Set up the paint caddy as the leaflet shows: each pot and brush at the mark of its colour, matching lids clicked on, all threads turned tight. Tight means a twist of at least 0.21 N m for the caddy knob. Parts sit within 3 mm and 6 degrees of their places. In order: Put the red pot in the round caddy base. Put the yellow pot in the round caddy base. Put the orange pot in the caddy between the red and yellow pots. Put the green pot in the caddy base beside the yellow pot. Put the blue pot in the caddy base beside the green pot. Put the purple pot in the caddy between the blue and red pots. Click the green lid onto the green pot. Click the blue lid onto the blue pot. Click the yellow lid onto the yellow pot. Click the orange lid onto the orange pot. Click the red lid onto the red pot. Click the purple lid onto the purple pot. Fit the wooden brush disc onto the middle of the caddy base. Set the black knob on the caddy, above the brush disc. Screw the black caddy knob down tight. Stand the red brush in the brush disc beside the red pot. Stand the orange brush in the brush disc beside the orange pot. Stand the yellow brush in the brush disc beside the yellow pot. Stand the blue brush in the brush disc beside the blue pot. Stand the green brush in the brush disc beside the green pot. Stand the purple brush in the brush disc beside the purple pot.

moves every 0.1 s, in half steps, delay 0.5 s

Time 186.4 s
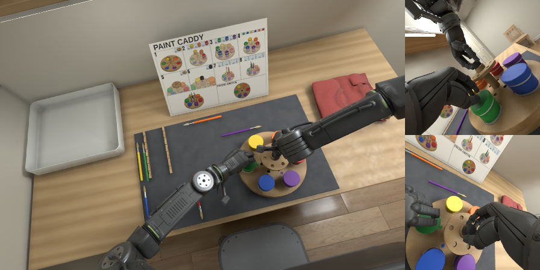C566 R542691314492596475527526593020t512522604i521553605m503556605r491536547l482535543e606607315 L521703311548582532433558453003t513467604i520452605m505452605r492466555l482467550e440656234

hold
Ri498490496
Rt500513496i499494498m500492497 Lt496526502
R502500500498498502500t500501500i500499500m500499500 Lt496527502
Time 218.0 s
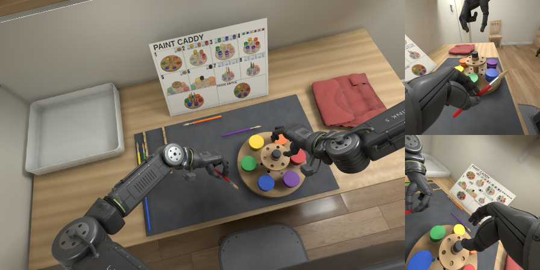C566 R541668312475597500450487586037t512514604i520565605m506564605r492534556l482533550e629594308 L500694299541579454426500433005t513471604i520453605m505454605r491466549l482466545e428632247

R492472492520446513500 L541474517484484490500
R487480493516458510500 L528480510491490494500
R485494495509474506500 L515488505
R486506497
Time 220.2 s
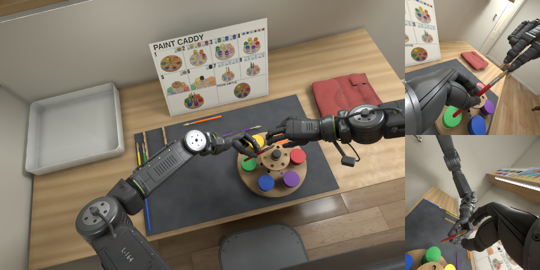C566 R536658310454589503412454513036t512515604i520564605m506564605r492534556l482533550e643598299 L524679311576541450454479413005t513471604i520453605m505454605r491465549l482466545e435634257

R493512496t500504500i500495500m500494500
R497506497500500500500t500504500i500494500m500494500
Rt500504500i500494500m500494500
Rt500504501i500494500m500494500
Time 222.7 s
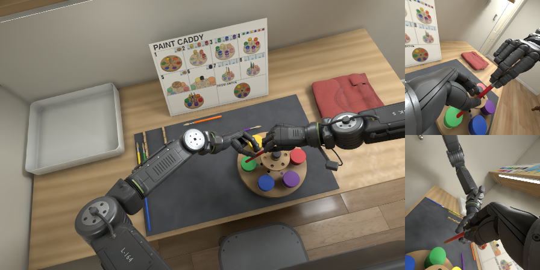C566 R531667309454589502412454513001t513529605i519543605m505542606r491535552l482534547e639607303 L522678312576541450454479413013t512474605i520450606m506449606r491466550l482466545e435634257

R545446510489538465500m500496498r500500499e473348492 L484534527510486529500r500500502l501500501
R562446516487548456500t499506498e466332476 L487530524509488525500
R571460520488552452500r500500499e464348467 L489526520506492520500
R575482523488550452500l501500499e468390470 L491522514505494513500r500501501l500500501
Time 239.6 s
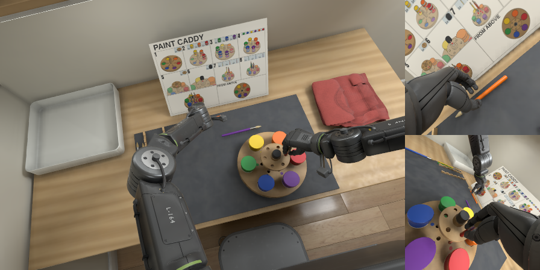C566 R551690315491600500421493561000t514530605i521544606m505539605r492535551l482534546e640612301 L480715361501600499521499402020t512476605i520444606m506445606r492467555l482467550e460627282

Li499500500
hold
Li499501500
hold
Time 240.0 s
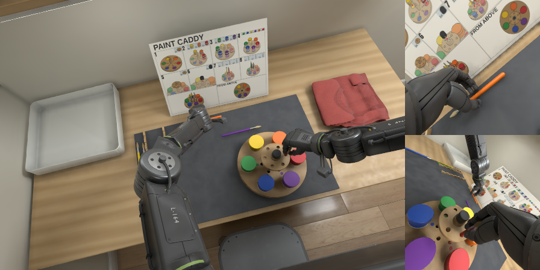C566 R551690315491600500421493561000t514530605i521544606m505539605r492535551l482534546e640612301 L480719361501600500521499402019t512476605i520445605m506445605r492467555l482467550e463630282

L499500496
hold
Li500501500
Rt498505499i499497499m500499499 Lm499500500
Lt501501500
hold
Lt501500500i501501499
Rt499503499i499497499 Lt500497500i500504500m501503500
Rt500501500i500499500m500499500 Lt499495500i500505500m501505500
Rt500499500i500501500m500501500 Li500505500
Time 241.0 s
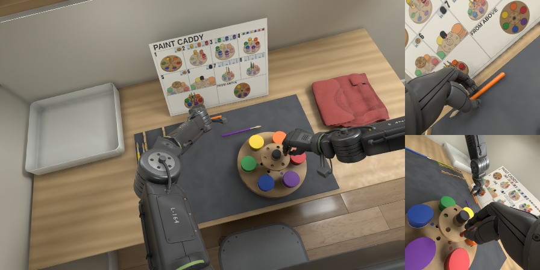C566 R551690315491600500421493561000t513530605i521544606m505539605r492535551l482534546e640612301 L480719361501600500521499402019t512476604i520445606m505445605r492467555l482467550e462630282

Rt500499500i500501500m500502500 L500500498t500495500i500506500m500505500
Rt500498500i499502500m500503500 Lt500495500i500506500m500505500
Rt500498500i500506501m500504501 Lt500494500i500506500m500505500
Rt500495499i501509499m500509500r500500501l500500501 Lt500499500i500505500m500506500
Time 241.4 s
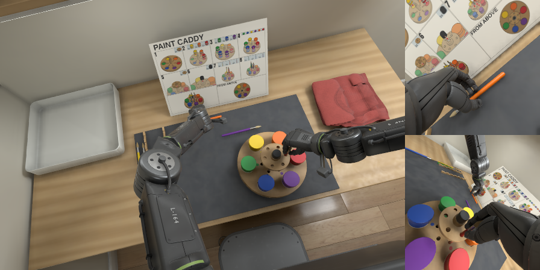C566 R551690315491600500421493561000t513530605i521545606m505539605r492535551l482534546e640612301 L480719361501600500521499402018t513477605i520446605m505445605r492467555l482467550e462630282

Rt500490499i501516498m500518500r500500502 Lt500495498i499503499m500502499
Rt500487500i500516498m500520500l500500501 Lt501491497i499504498m499502498r500500498l501500498
Rt500489500i499513500m500515501r500500502l500500501 Li499503498
Rt500495500i499508500l500500501 Lt501492498i499502498r500500497l501500498
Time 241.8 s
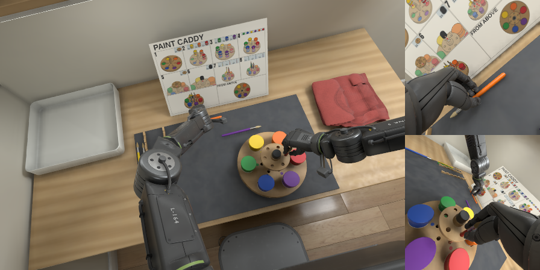C566 R551690315491600500421493561002t513528605i520545606m505540604r492535551l482534546e640612301 L480719361501600500521499402007t513472605i520452606m505452605r492467555l482467550e463630282

Rr500500502l500500501 Li499502498l500500498
Ri500501500l500500501
Ri500499500l500500501 Li500502498r500499498l500499498
Rr500499501 L499500496
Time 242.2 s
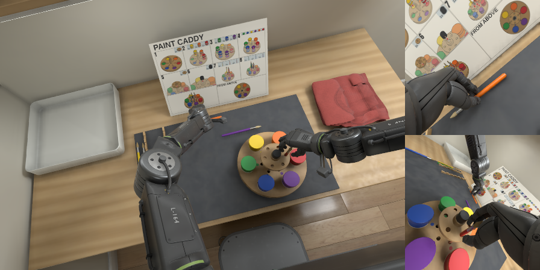C566 R551690315491600500421493561026t513519605i520558605m505557605r492534552l482534547e640612301 L480719361501600500521499402005t512471605i520455606m505454605r492467555l482467550e463630282

L499490496
Rl501499501 L501478494502502500500
R498498498 L507460489507508506500i499502498r500499499l500499499
L515448479512518509500e459460493
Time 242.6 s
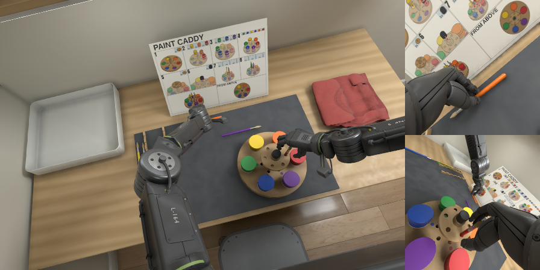C566 R551690315491600500421493561039t512514605i520565605m505565605r492534554l482534548e640612301 L480719361501600500521499402004t512471605i520455606m505454605r492467552l482467547e463630282

L529440463519532516500
R498494498 L540440447526544520500
R500484498 L552440434533554526500
R500470498 L559442429539562529500
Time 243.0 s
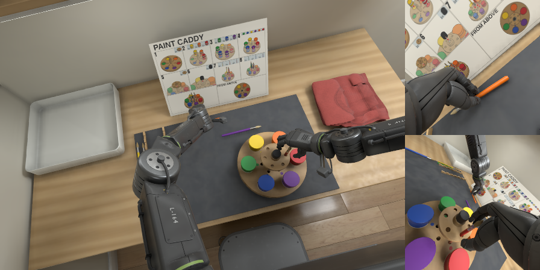C566 R551690315491600500421493561038t512513605i520564605m505565605r492533556l482533549e640612301 L480718361501600500521500402004t512471605i520456606m505454605r492466551l482466546e462629282

R500448498e504462501 L562446426543566530500e449496462
R498428498e504446501 L562452426544568530500e457500464
R492408500496498499500e500424502 L557456427544570532500
R483396504490494498500e487412505 L555460428544570532500
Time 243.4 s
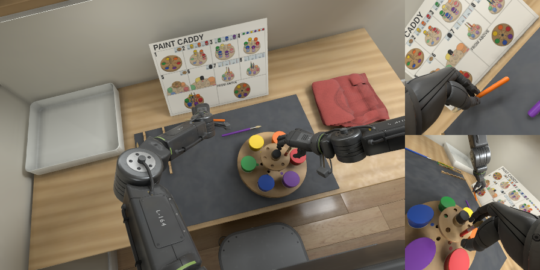C566 R551690315491600500421493561038t512513605i519564605m505565605r492533556l483533550e640612301 L483710358494600508509508401004t511471605i519456606m505454605r492465550l482465545e453623279

R462396512478490497500e470408514 L552460430544570532500
R444400520470486497500e444406522 L552462430544570532500e467510462
R430408528464484496500e430426530 L552462432544570534500e468512460
R424416530464482496500e425454533 L550462431544570534500e471506463
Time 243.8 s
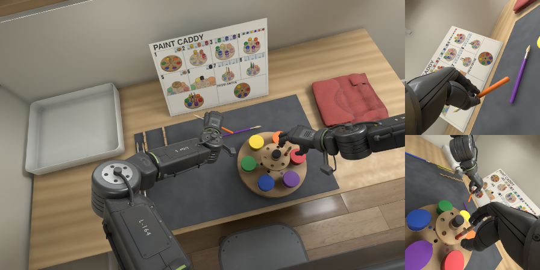C566 R551682315491600500421493561038t512514605i520564605m505565605r492533556l483533550e641607301 L494699346484591538466531411004t511471605i519456606m505454605r492465550l482465545e443621273

R423426526466484498500e427482533 L552460430544570534500
R426438518469486499500e431498532 L555460428544568532500e474500468
R437460508477488501500e441508528 L557460429542566532500e479498475
R449482499484492500500e450512522 L554460430539560529500
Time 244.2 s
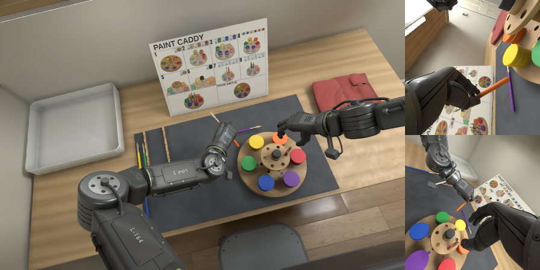C566 R546666317493599489418501557038t512514605i520564605m505565605r492533556l483533550e637592303 L504691335489575565428539443004t511471605i519456606m505454605r492465550l482465545e437621267

R469502493e466514515 L549462437533552526500
R486512491496498501500e482510508 L543466444526540520500
L534474458517528514500t503492498i500501499m500501500
L527480469
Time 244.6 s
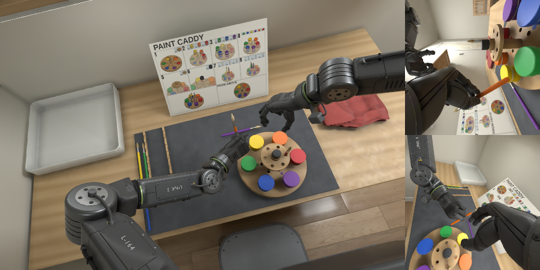C566 R534653322498595469413513548038t512514605i520564605m505565605r492533556l483533550e625586308 L513684324507555583406532487004t511471605i519456606m505454605r492465550l482465545e433621261

L516488483503508503500
hold
hold
R500500498 Lt500495499i500501499m500504499
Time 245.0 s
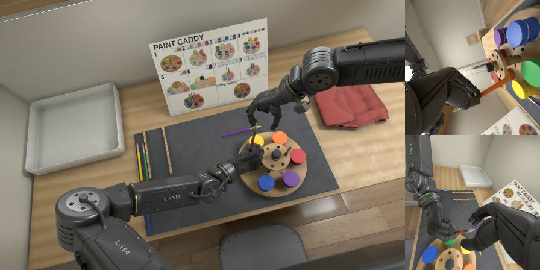C566 R527651321499593462411517543038t512514605i520564605m505565605r492533556l483533550e618587311 L522677313526540588404516522004t511471605i519456606m505454605r492465550l482465545e430619259

Li500501499
Lt500495499
Lt501494498i500501499m500502499
hold
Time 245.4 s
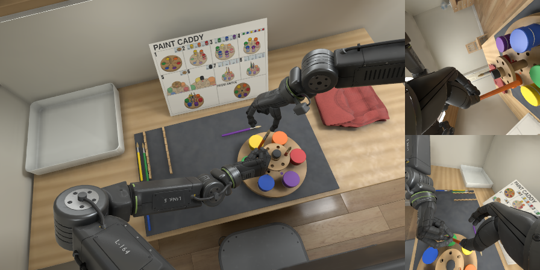C566 R527652321499592462411516543038t512514605i520564605m505565605r492533556l483533550e618587311 L526674310531537587405512529000t513467604i519459605m505454605r492465550l482465545e431618260

L502498498
Lt501496499m500501500l500501500
Ll500501501
L502500498r500500501
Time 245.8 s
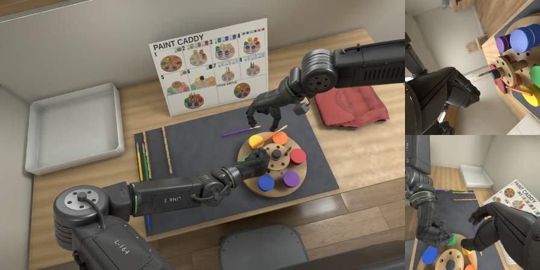C566 R527652321499592462411516543038t512514605i520564605m505565605r492533556l483533550e618587311 L526674310532537587405512529000t512466604i519460605m505457604r492465550l482465545e431618260

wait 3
R506512501502504498500t500505500i500495500m500495500 L489498495496496499500e489504483
R511526507504508499500i500491500 L473496494490490498500e479508465
R518544512511514498500t500505500i500496500m500494500 L449494491479482493500e468496450
R523558517515520495500t500505500i500496500m500494500 L431492489469472491500
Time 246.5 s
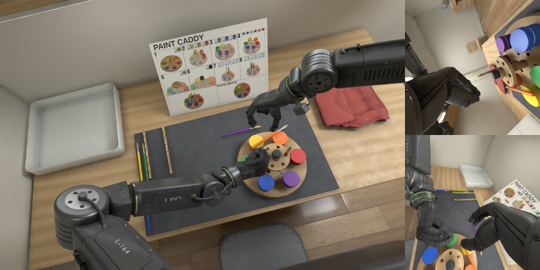C566 R527652321499592462411516543038t512514605i520564605m505565605r492533556l483533550e618587311 L526674310532537587405512529000t512466604i519460605m505458605r492465551l482466546e431618260

R528570521520526494500t500504500e498504502 L417490488460462487500
R530576523522530493500t500501500i500501500m500499500e501522504 L408490488450454485500i501500500
R530580521525532491500t501509498i500496499m500495498r500500499e503538507 L406490489446450484500e466458433
R530580523526534492500t500502500i500499500m500499500r500501500 L408492490442448483500e470458434
R528580523528536492500t500507499i500497500m500497499r500500499 L410490490442446483500e477462438
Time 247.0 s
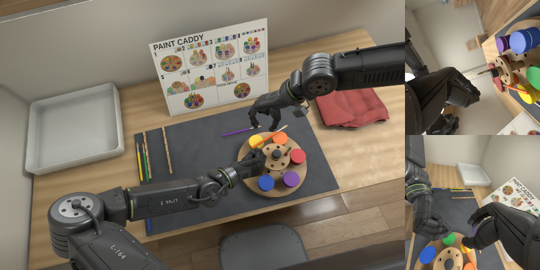C566 R528656322498593464413516547028t513518605i520558605m505560605r492533556l483533550e619588311 L522674309528542587404515524000t512466604i519460605m505458605r492465551l482466546e428618255

R528578523528536494500t499498501i500500501m500502501r499500500 L412490491442446483500i499500500e481454447
R524578520526532493500 L411492493442446483500t501495499m500502500
R523576517524528495500 L410492492442448483500e492446461
R517572514517522496500 L407492494442448483500e496454464
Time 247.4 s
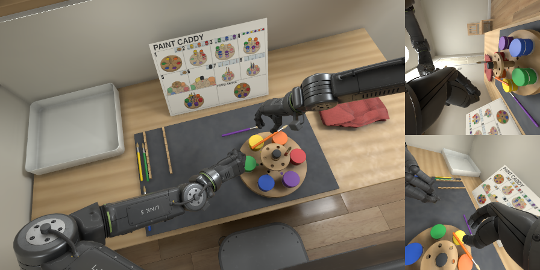C566 R533669327497597476423513562020t513523604i520556605m505555605r492533555l483533550e619590311 L506673307512562577403525494000t512466604i520460605m505458605r492465551l482466546e421612244

R514562509513518497500 L405492493442448483500m500502499e496458464
R509548504509512498500 L405492493446452486500e498464471
R504534501 L410494492452456487500l501500501e499476475
L420494492461466489500r500500501e498492473
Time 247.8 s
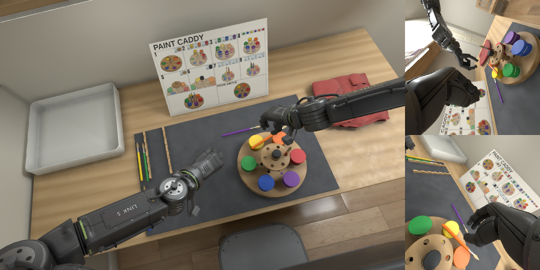C566 R537681331498599489436507576016t513526604i520555605m505554605r491534555l482533550e619601312 L491673305500582557412527460000t512466604i520460605m505458605r492465551l482466546e418604234

L434494494471474492500e497506475
L450494495480484496500e498508481
L466496495488490497500e499510487
Le499508494
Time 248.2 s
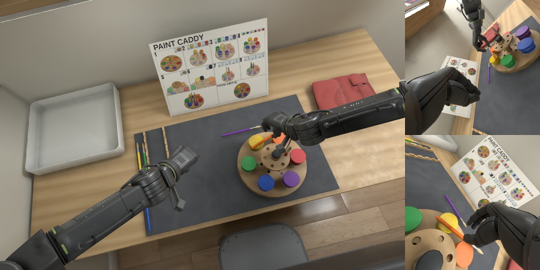C566 R540694334500600499447501585018t512524605i520555606m505555605r491533555l482533550e618612312 L473673303497598521435514426000t513465605i520459605m505458605r492465551l482466546e416597227

R502500498 L495498497
hold
L500498498
hold
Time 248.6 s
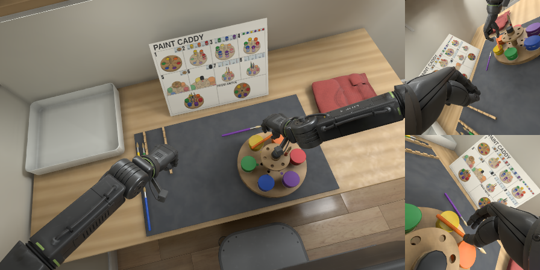C566 R540696334501600500448500585018t512524605i520555606m505555605r491533555l482533550e617614312 L461672301501600502449502414000t513465605i520459605m505458605r492465552l483466547e416597222

hold
hold
hold
hold
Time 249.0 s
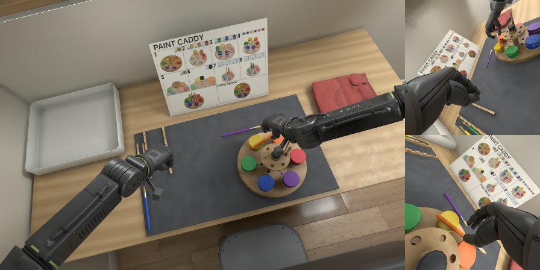C566 R540697334501600500448500585018t512524605i520555606m505555605r491533555l482533550e617614312 L458672301501600500451500413000t513465605i520459605m505458605r492465552l483466547e416598220

R504498499
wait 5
R503510497
R505520495
R505530497
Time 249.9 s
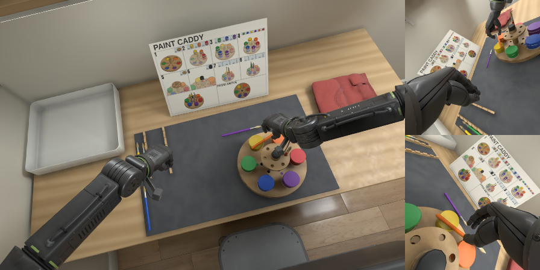C566 R540696334501600500448500585018t512524605i520555606m505555605r491533555l482533550e618614312 L458672301501600500451500413000t513465605i520459605m505458605r492465552l483466547e416598220

R504532499
R502530498
R502522498
R502514498
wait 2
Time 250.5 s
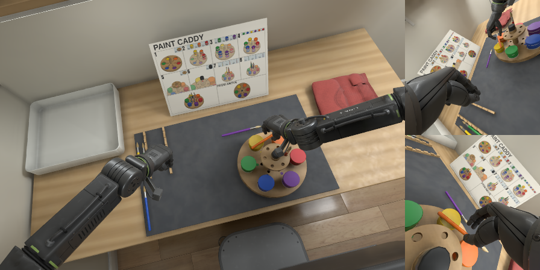C566 R540699334501600500448500585018t512524605i520555606m505555605r491533555l482533550e617616312 L458672301501600500451500413000t513465605i520459605m505458605r492465552l483466547e416598220

hold
hold
hold
hold
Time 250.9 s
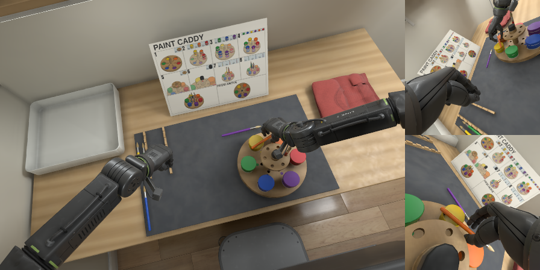C566 R541704334501600500448500585018t512524605i520555606m505555605r491533555l482533550e617619311 L458672301501600500451500413000t513465605i520459605m505458605r492465552l483466547e416598220

Rt500503500i500497500m500498500
Rt500506500i500494500m500494500 Lt500500499i500497500m500497500r500501501l500500501
Rt500506500i500494500 Lt500510501i502488502m500487501r500500502
Rt500506500i500494500m500494500 Lt500519500i501480501m500481500r500500502l500501502
Rt500506500i500493500m500494500 Lt500518500i501479500m500481500l500501502
Rt500502499i500498499m500498499 Li499486498r500500502
Rt501507498i499496498m500498498 Lm500495500l500500501
